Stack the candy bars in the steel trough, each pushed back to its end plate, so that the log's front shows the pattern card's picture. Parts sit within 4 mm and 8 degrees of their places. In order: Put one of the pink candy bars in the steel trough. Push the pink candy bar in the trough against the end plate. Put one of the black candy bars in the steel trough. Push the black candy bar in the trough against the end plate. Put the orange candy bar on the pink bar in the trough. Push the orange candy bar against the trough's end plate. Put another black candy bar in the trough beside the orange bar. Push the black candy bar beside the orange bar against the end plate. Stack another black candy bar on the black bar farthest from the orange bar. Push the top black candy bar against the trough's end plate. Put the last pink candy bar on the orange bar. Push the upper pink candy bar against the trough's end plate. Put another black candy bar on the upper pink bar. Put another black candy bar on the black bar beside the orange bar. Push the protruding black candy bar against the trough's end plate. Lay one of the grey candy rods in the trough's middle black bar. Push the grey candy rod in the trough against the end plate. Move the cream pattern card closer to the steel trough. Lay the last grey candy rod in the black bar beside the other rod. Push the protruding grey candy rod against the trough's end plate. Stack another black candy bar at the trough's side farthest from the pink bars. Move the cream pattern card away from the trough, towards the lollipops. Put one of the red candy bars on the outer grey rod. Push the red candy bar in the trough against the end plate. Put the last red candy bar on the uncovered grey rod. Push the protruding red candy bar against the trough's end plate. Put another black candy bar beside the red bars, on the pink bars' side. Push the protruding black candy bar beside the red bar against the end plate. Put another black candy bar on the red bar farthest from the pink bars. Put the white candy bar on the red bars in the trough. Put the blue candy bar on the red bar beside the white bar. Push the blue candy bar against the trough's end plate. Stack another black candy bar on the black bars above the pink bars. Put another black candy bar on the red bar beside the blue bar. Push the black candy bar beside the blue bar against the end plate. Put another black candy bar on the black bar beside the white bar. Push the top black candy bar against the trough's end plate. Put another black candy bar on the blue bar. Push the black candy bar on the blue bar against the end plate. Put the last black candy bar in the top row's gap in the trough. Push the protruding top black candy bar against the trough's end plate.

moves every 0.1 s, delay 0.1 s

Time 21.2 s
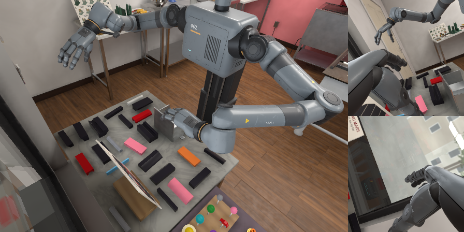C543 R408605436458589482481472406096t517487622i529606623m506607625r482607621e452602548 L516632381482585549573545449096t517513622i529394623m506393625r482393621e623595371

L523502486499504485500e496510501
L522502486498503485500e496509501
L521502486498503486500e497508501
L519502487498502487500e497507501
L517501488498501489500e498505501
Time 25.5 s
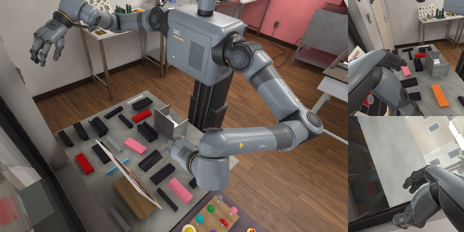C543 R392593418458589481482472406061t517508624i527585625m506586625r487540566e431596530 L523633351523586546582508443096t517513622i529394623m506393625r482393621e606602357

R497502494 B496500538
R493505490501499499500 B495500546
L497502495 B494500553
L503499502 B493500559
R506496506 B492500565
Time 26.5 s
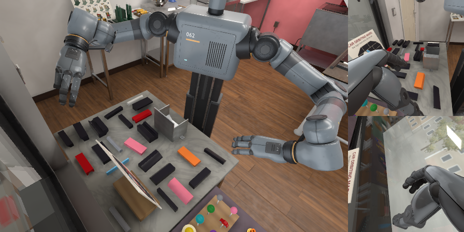C543 R434593362471589465526472408061t517508624i527585625m506586625r487540566e420596483 L581633360501586552598508484096t517513622i529394623m506393625r482393621e650603398

B490499579
B490499579
R500499501 B490499576
B491499572
B492499567
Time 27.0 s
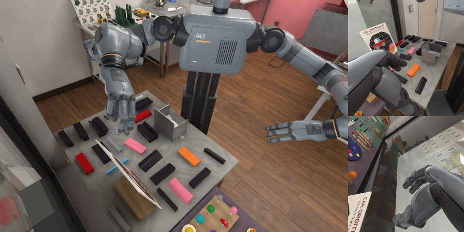C543 R474592339482589458552472419061t517508624i527585625m506586625r487540566e425596449 L615633380485586549599508514096t517513622i529394623m506393625r482393621e670603437

B493499561
R499500501 B493499554
R499500501 L499499500 B494500547
B495500539
R498500500 B497500530
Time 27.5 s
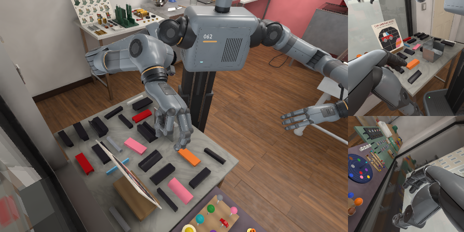C543 R506592330492589455568472432061t517508624i527585625m506586625r487540566e435596425 L635633400475586545593508535096t517513622i529394623m506393625r482393621e676603469

B498500521
L499501498 B499500512
R498500499
R498500500 L499500499
L499499500
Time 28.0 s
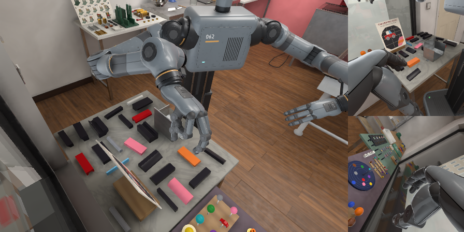C543 R514592328494589455572472436061t517508624i527585625m506586625r487540566e440596419 L639633405473586544591508540096t517513622i529394623m506393625r482393621e677603479

hold
hold
hold
R503494506501503500500
R506489512502507500500
R511486516503509500500
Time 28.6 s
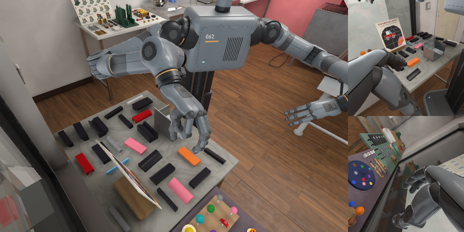C543 R514592329494589455571473435061t517508624i527585625m506586625r487540566e439595419 L639633405473586544591508540096t517513622i529394623m506393625r482393621e677603479

R515486518504511499500
R519487517505513499500
R524490516506515499500
R529497513506516498500
R534506509506517498500
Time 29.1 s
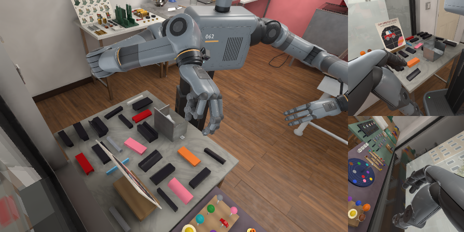C543 R522585339486593465553477418061t517508624i527585625m506586625r487540566e444588409 L639633405473586544591508540096t517513622i529394623m506393625r482393621e677603479

R537516506506518498500
R537526503505517498500
R534537502505516498500
R528544502505515497500
R520549503504514497500
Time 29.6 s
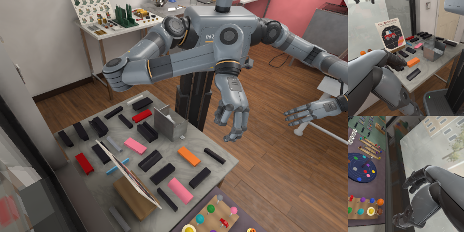C543 R542596342480596481522485404061t517508624i527585625m506586625r487540566e464590391 L639633405473586544591508540096t517513622i529394623m506393625r482393621e677603479

R513552505503512497500
R506552507502510498500
R500552510502510498500e500522509
R494552514502509498500e493520513
R489551517501508498500e488520517
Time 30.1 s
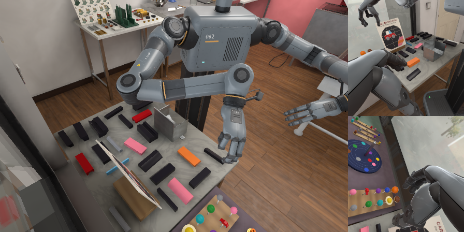C543 R548624346482598490499490401061t517508624i527585625m506586625r487540566e471603392 L639633405473586544591508540096t517513622i529394623m506393625r482393621e677603479

R484548519501507498500e484519520
R480545521501506498500e480517523
R476542523501506498500e477513525
R474541524501506498500e476509526
R472539525501506498500e475505527
